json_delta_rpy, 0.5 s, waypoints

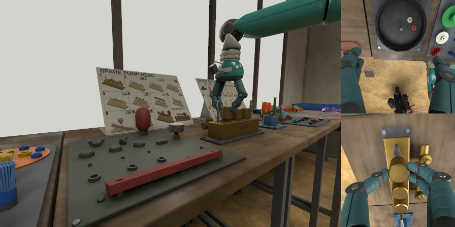R 455 -477 99, 2 0 -100, 100 -1 2, 29, tips 0 -24 145, 12 23 147, -12 22 147. L 400 484 192, 0 0 -100, 0 -100 0, 126, tips 0 75 145, 12 -74 147, -12 -74 147. Base. Head -34 6. Camera 162 -52 128, 82 -56 -10, -57 -82 0

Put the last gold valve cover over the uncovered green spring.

{"right": {"position": {"x": -0.1, "y": 0.2, "z": -6.9}, "grip": 0.12, "thumb": {"thumb_x": 0.0, "thumb_y": 10.1, "thumb_z": -3.3}, "index": {"index_x": 0.0, "index_y": -7.5, "index_z": -1.8}, "middle": {"middle_x": 0.0, "middle_y": -7.4, "middle_z": -1.8}}, "left": {"position": {"x": 0.0, "y": 0.1, "z": 0.0}}, "base": {"forward": 0.0, "left": -0.1, "turn_left": 0.0}}
